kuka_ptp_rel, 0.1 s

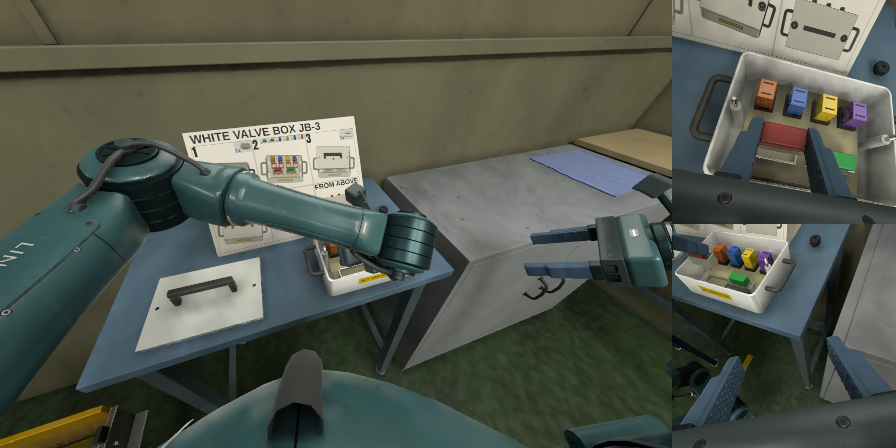R joints 81 119 -85 124 -49 50 -56, 330 -393 149, 55 53 -65, 70 -71 1, 79. L joints 96 -6 -99 102 -125 100 119, 427 -88 107, 68 12 -72, 19 -98 2, 39. Torso joints 410. Base. Head -7 41. Camera 113 -10 446, 75 -9 -66, -12 -99 0

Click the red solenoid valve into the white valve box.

R: PTP_REL {A1 0.00, A2 0.04, A3 0.02, A4 0.05, A5 -0.01, A6 0.00, A7 0.02}
L: PTP_REL {A1 -0.89, A2 -0.18, A3 -1.10, A4 -0.12, A5 -0.91, A6 -0.52, A7 0.68}
L: GRIP(28.7)
